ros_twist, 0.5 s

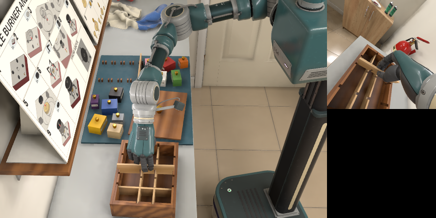R 563 187 116, 2 6 -100, 25 97 6, 0, tips 15 39 124, 24 54 125, 8 54 126, -9 40 59, -20 37 57. Base. Camera 647 893 1043, -13 -70 -70, -98 19 0

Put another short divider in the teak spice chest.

twist: {linear: {x: 0.000, y: -0.001, z: -0.017}, angular: {x: -0.06, y: -0.02, z: -0.04}}
gripper: {position: 0.000}
thumb: {thumb_x: 0.000, thumb_y: 0.000, thumb_z: 0.000}
index: {index_x: 0.000, index_y: 0.000, index_z: 0.000}
middle: {middle_x: 0.000, middle_y: 0.000, middle_z: 0.000}
ring: {ring_x: 0.000, ring_y: 0.000, ring_z: 0.000}
little: {little_x: 0.000, little_y: 0.000, little_z: 0.000}
cmd_vel: {linear: {x: 0.000, y: 0.000}, angular: {z: 0.000}}
